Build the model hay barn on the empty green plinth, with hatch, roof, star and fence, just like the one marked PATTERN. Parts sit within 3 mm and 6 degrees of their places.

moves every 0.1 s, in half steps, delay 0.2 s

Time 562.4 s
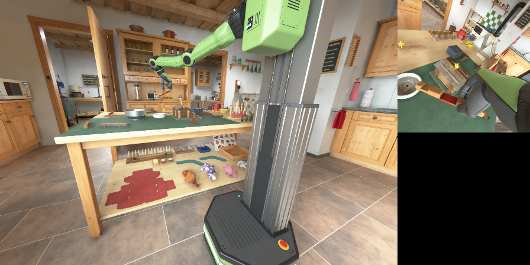C515 R434490538490599499575508566015t516531625i524560625m506561625r490543555e487439489

B536500507
B542500509
B547501510
B553501511
B557501510
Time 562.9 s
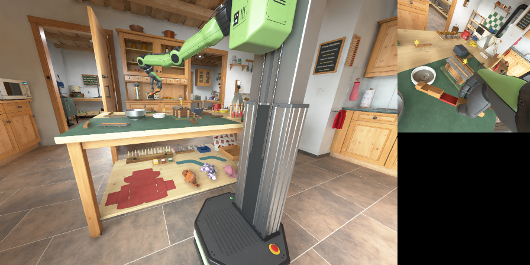C515 R413490527490599499573508568015t516531625i524560625m506561625r490543555e470439481

B561501510
B565501512
B568501513
B571501513
B573501514
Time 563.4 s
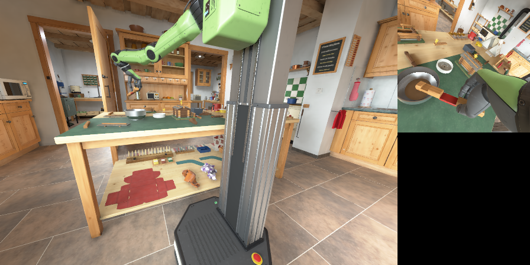C515 R379490507490599498570508571015t516531625i524560625m506561625r490543555e438439464

Rt503519493m499493497 B575501514
B576501515
B576501515
B575501515
B575501515
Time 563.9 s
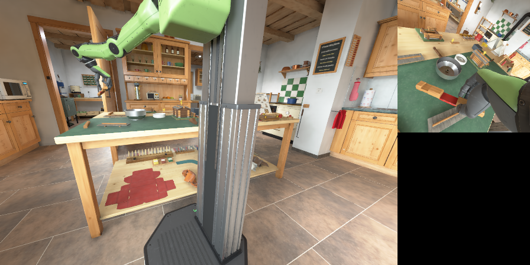C515 R334490478490599498566508575015t516531624i524561625m506561625r490543555e392439437

B574501514
B572501514
B570501514
B567501513
B564501512
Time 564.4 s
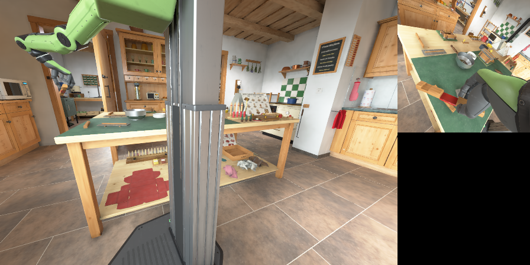C515 R295490450490600497561508578015t516531624i524561625m506561625r490543555e356439412

B560501511
B556501510
B550500509
B545500508
B539500508
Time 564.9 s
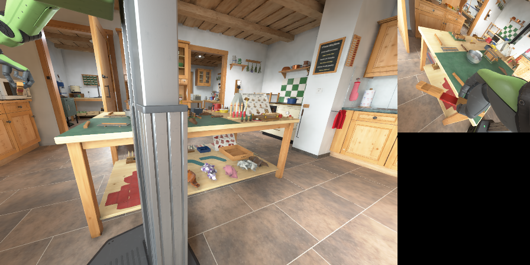C515 R267490429491600497558508581015t516531624i524561625m506561625r490543555e332439395

B534500508
B528500506
B522500505
B515500503
B508500502
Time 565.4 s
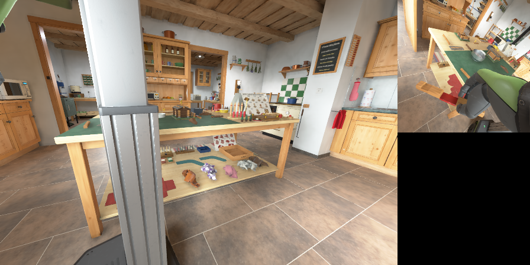C515 R249490413491600497556508582015t516531624i524561625m506561625r490543555e312439379

hold
hold
hold
hold
hold
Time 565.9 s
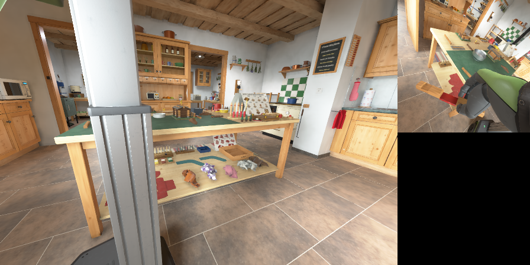C515 R248490412491599497556508582015t516531624i524561625m506561625r490543555e311439378

B501500499
B504500496
B508500492
B513500487
B518500482
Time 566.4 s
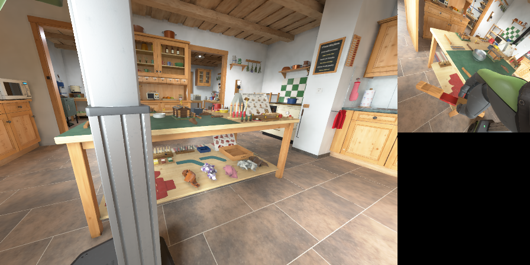C515 R247490413490599497557508582015t516531624i524561625m506561625r490543555e310439378

B523499477
R500500500t502519494i498488496m500494498 B527499472
B532499469
B536499466
R500500500 B541499460
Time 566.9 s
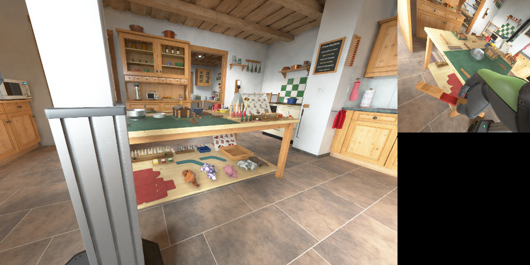C515 R245490420490599497563508577015t516531624i524561625m506561625r490543555e306439380

B545498456
B548498452
B552497449
B555497446
B559497444
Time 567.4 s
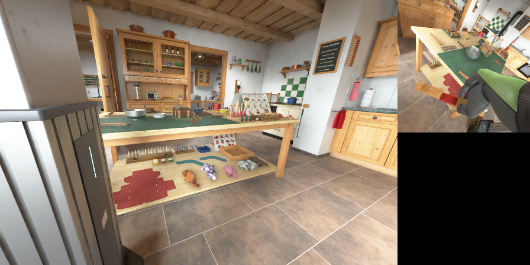C515 R243490437490600499575508565015t515531624i524560625m506561625r490543555e295439388

B562497441
B565496437
R499500502 B568496434
B570495433
B571495431
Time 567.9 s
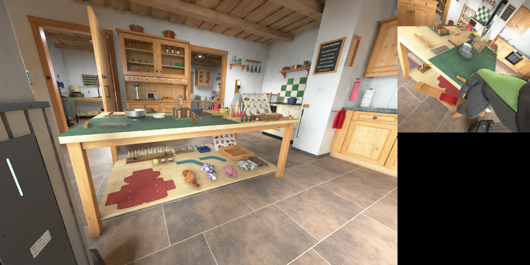C515 R243490456490600501587508549015t515531624i524560625m506561625r490543555e286439396

R502502501 B573495429
B575495429
B576494426
B577494425
B578494426
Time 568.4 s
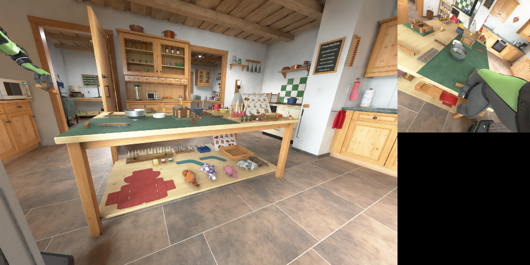C515 R251490483491600504597508522015t515531624i524560625m506561625r490543555e274439415

B578494427
B578494425
B578494425
B578494426
B577494427
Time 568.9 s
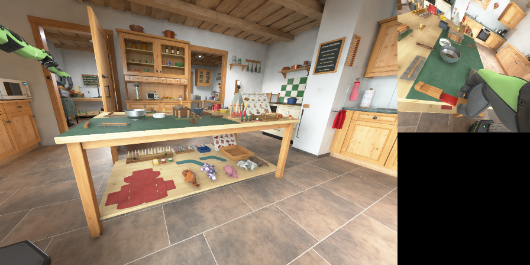C515 R263490504492600506600508497015t515531624i524560625m506561625r490543555e269439431

B575495429
B573495430
B572495430
B571495431
B568495435
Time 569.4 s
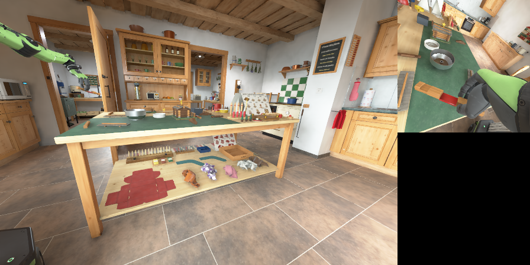C515 R282490523494600508595508471015t515531624i524560625m506561625r490543555e267439450

B565495438
R500498500 B562496442
B560496445
B556496448
B553497451
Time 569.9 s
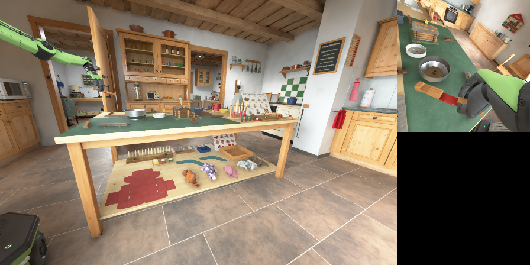C515 R303490534496600509586508449015t515531624i524560625m506561625r490543555e272439467

R501500498 B549497457
B545498460
B541498465
Rt504518494i497488495m500493497 B538499469
R498498499 B533499472
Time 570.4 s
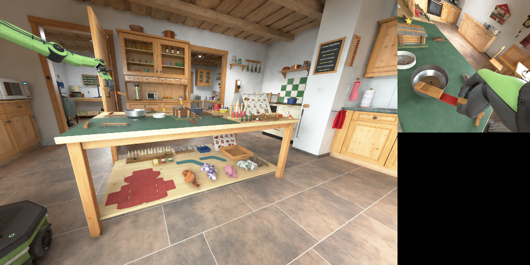C515 R320490539498600510575508434015t515531624i524560625m506561625r490543555e278439479

B529499476
B524499481
B520500486
R498500499 B514500489
B510500491
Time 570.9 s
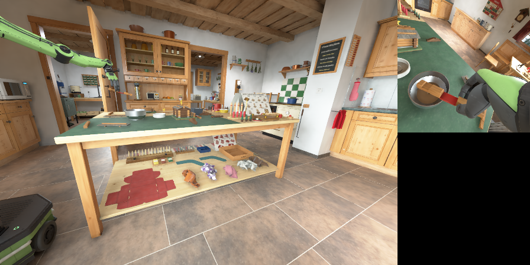C515 R330490541499600510567508427015t516531624i523561625m506561625r490543555e282439487

R498498499 B505500495
hold
hold
Rt502519494i498488496m500494498
hold
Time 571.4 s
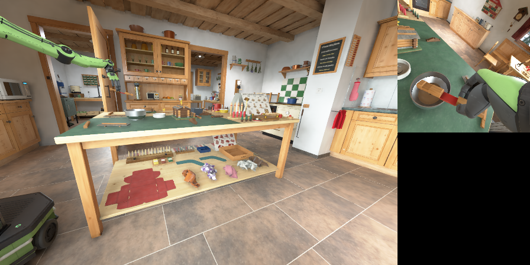C515 R330490543499599510566508426015t516531624i523561625m506561625r490543555e282439490

hold
hold
hold
hold
hold
